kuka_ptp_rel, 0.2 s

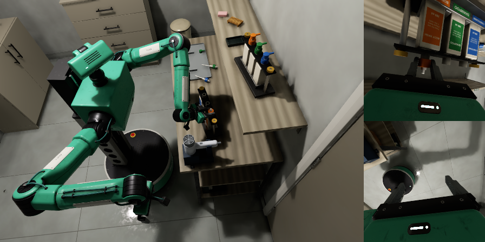R joints 18 116 -7 105 117 -95 10, 403 -565 330, 0 0 -100, 0 -100 0, 110. L joints 114 -2 -123 100 -114 97 136, 617 13 174, 71 51 -49, -58 82 1, 32. Torso joints 528. Base. Camera 650 -773 1250, -15 55 -82, 99 11 -10

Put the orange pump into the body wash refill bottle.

L: PTP_REL {A1 -0.28, A2 -0.11, A3 -0.15, A4 0.03, A5 -0.12, A6 0.03, A7 0.23}
L: GRIP(47.6)
